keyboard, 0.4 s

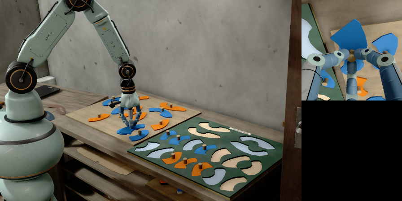R -131 733 1643, -1 100 1, -10 -1 99, 11, tips 0 -13 146, 11 6 146, -12 7 146. Base. Camera 817, -2 36 93, 100 6 0

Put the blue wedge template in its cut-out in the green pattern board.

> d61 f1 s77 x11 index -1 1 0 middle -1 -1 1
